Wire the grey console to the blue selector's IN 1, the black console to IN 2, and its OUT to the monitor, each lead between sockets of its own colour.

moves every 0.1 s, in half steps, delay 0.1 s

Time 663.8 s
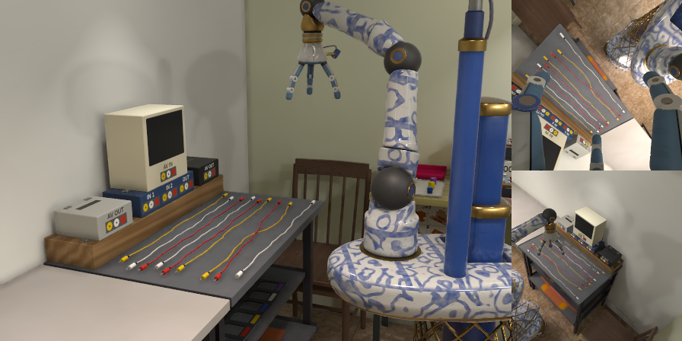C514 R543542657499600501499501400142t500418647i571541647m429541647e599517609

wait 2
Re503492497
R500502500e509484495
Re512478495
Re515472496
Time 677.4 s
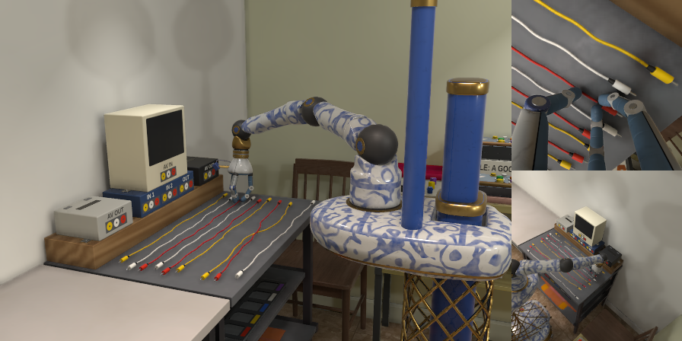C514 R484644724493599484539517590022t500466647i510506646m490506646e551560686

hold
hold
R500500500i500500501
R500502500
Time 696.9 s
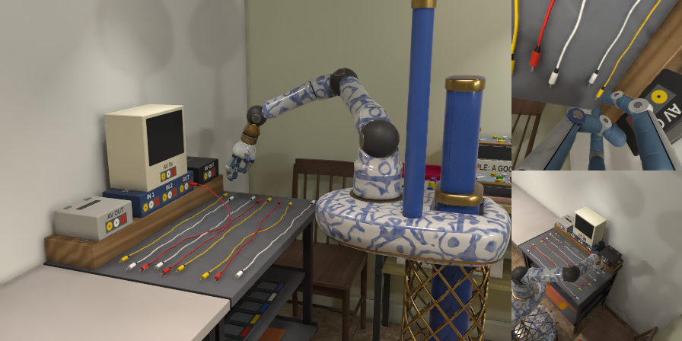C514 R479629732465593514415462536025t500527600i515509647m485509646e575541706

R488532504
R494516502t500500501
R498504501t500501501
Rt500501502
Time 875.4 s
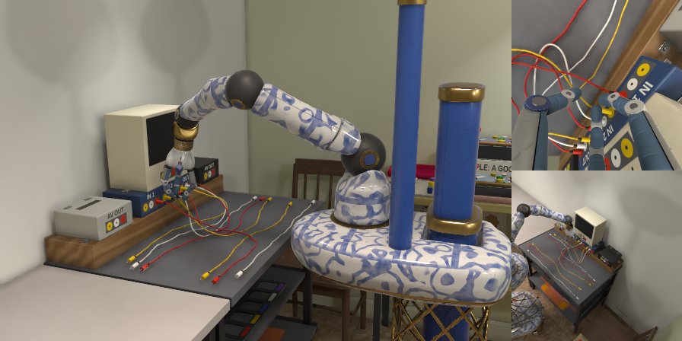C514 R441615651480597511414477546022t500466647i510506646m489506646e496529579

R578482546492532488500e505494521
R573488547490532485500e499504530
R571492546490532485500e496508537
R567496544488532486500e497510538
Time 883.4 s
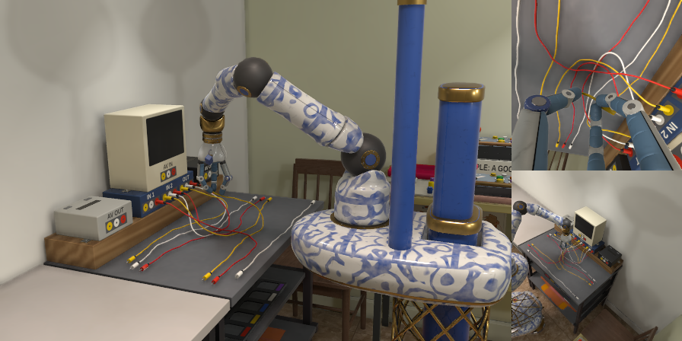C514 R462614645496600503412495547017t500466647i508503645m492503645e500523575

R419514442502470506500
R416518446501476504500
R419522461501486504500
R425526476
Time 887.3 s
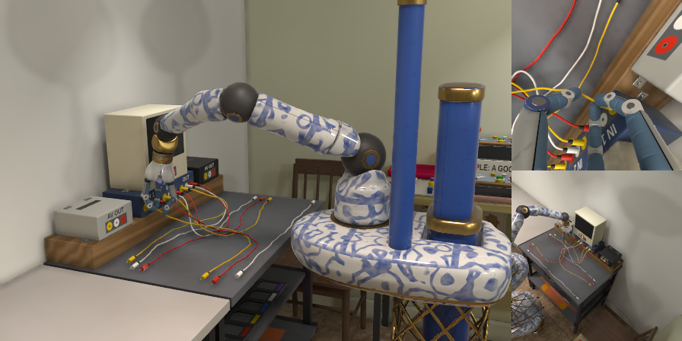C514 R423623634473596511411471536017t500465647i508500644m493500644e493535572

R489502505509500516500
R493502505
R497500502499500498500i494506499m506506499
R503498501496500491500
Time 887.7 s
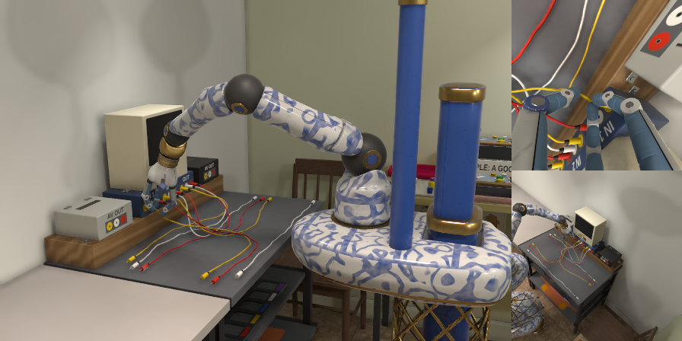C514 R422623635464592515415461535019t500464647i508497643m493497643e494532571

R506498498493500483500e488522504
R506498498491500480500i493503498
R504500499495500486500m507501498
hold
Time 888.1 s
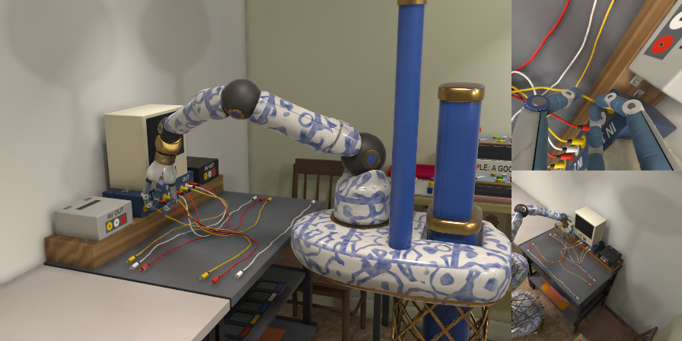C514 R423623634476596510411474537017t500466647i508503645m493503645e492536572

R502498499499500498500
hold
hold
R502500499
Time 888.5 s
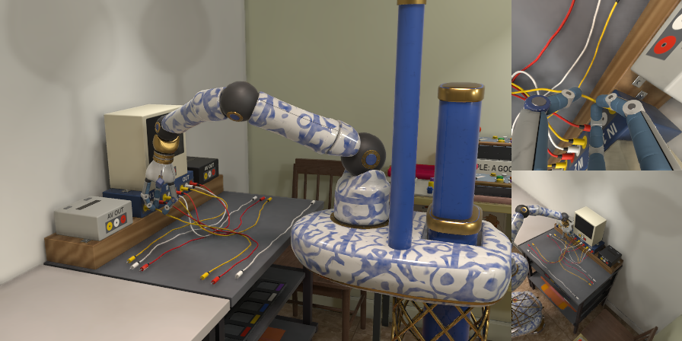C514 R424623634477597510410475537017t500466647i508503645m493503645e492537572

Ri505503500m495503500
Ri506503500m494503500
Ri507503500m493503500
Ri504502500m496502500
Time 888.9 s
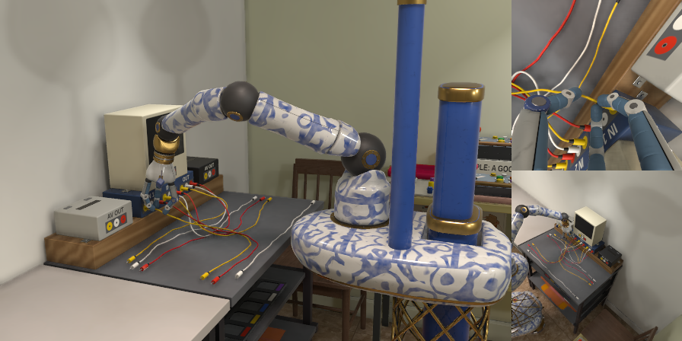C514 R424623634477597510410475537023t500466647i511506645m489506645e492537572

Ri499500501m500500501
Ri497499501m502499501
Rm503499501
hold
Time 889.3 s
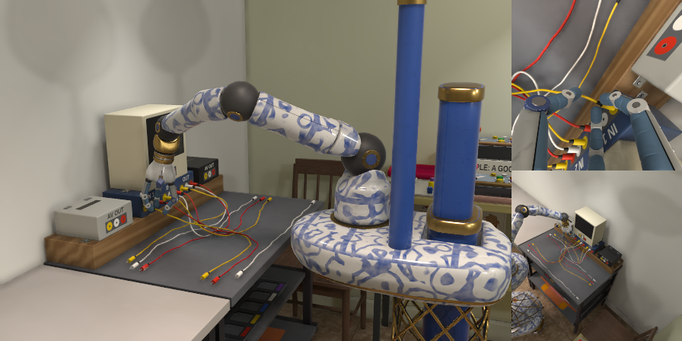C514 R424623634477597510410475537024t500466647i512506646m488506646e492537572

Ri498500501
hold
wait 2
R515480497
R534460496500502500500i500500499
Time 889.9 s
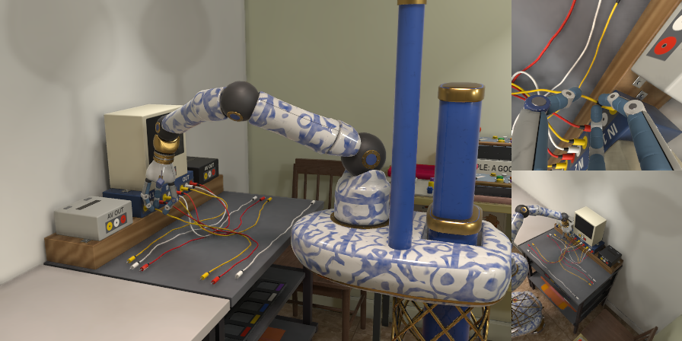C514 R425621634477597510411475537022t500466647i510506647m490506646e493535572

R560460512500508500500
R579470533498514497500
R587478545495522493500e518472505
R591484551495528489500i500500501e508486512
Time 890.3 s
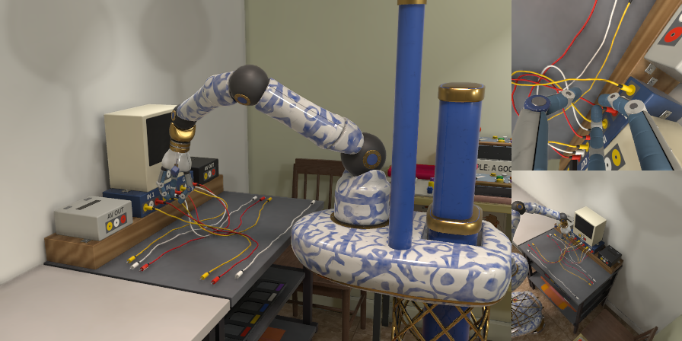C514 R441614640479597511415477546022t500466647i510506646m490506646e498526571

R591488554493530486500e502494520
R589490558490532485500
R586494555490534485500
R584496551488534486500
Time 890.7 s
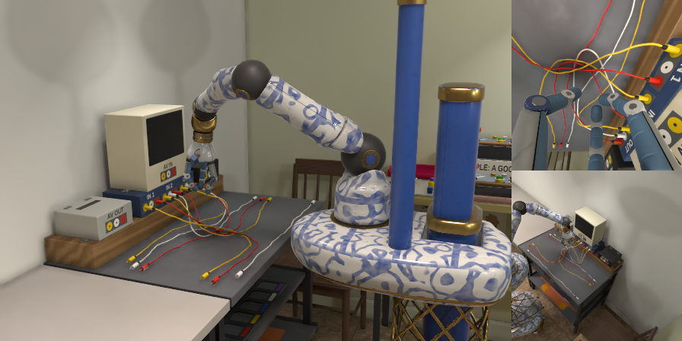C514 R461612652491599508427489567022t500466647i510506647m490506646e499524577

R583498550486532487500e495510545
R581500551488532489500
R580502549488532489500
R582504548486532490500
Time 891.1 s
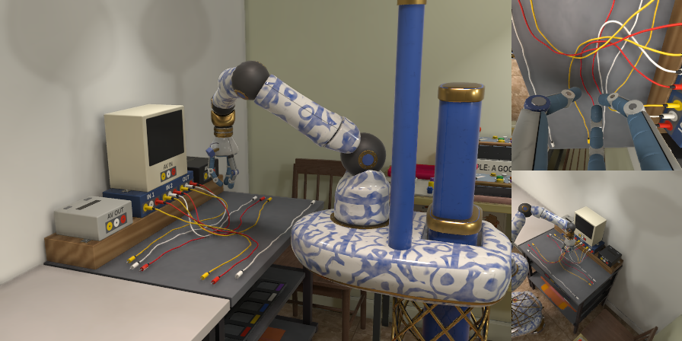C514 R479612663500600499445501584022t500466647i510506647m490506646e499526588

R583504550487532492500
R582504548488534494500e504518563
R582506545487534495500e507520566
R585508549488534496500e513518571
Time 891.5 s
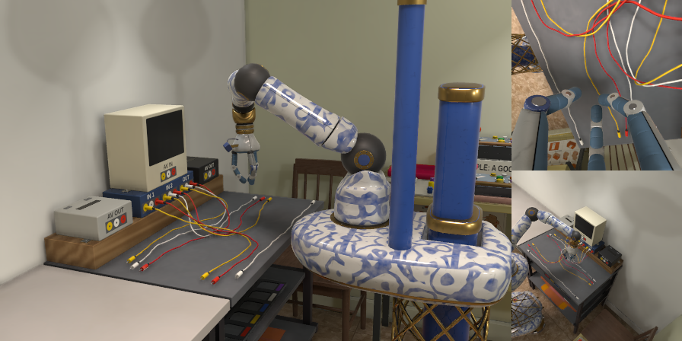C514 R498613673504599487469513594022t500466647i510506647m490506646e500529603

R588510551493534497500
R590510550496534498500
R592510548499534498500
R594512552500534500500e529518563
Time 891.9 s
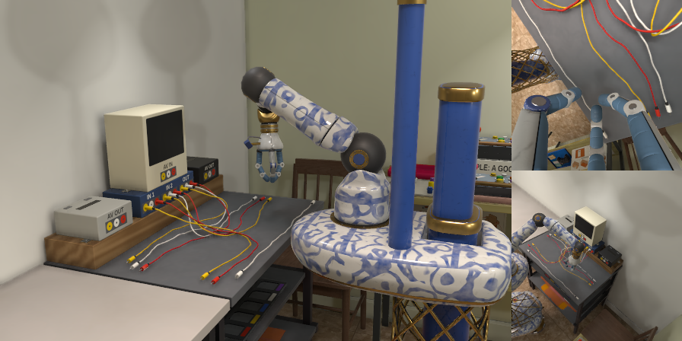C514 R517615684501598483494517598022t500466647i510506647m490506646e505531618

R592514553500534500500e531524566
R591518554502532499500e538522566
R589522555502530499500e544526567
R583524557500528500500e547534568
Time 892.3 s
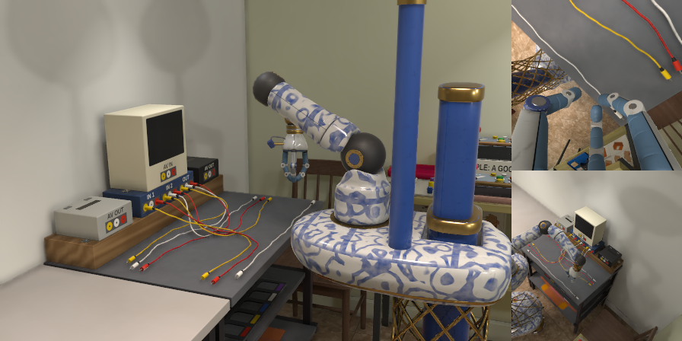C514 R538619696496598483519518597022t500466647i510506647m490506646e514537633

R571530558500526500500
R560536556502520499500
R538540549503510501500
R524540542503504501500
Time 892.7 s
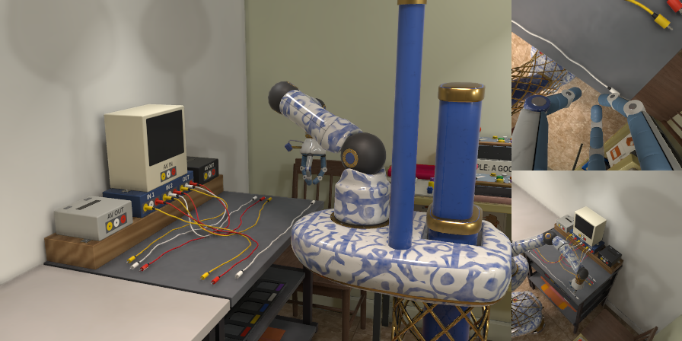C514 R551627708494598483533518592022t500466647i510506647m490506646e525546646

R514534534
R508526526502500499500
R504514512
hold
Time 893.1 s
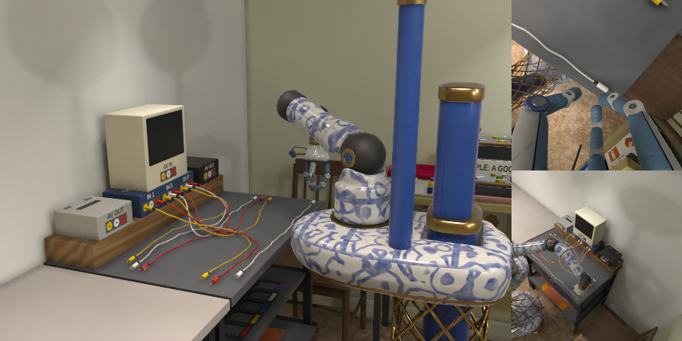C514 R553633714494598483534518592022t500466647i510506647m490506646e529551651

R500498500
hold
hold
hold
R492512491
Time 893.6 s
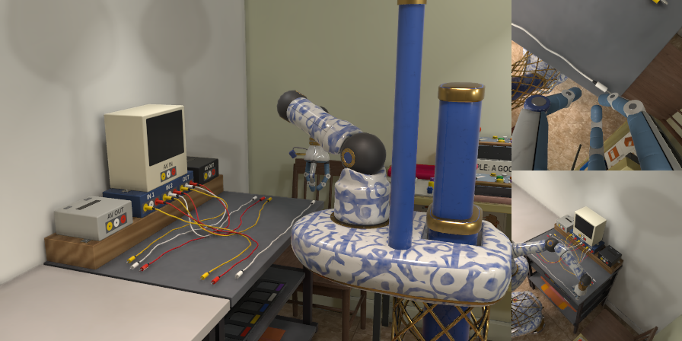C514 R553633714494598484534517592022t500466647i510506647m490506646e529551651

R486526483e479510490
R484532480e475512488
R484534480e479510490
R490532485e485510493
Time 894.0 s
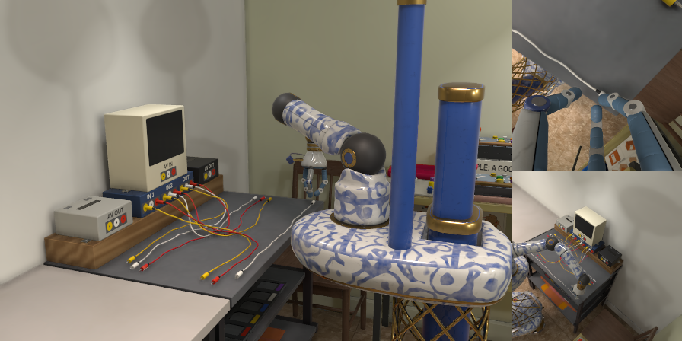C514 R550639710494598484534517592022t500466647i510506647m490506646e525553648

R494530492e493514500
R498524497
R500518500
R500510500
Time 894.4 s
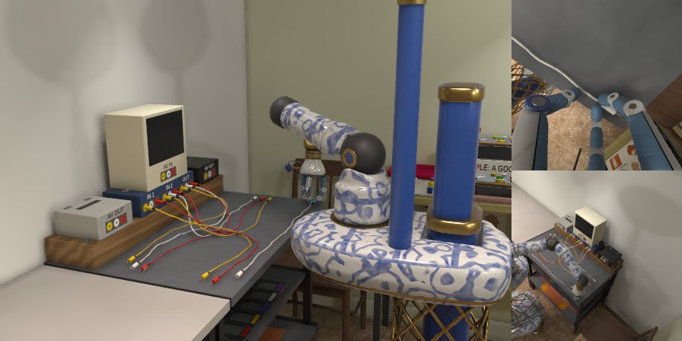C514 R549645709494598484534517592022t500466647i510506647m490506646e524555649

hold
Rm501501501
Ri501501499
hold
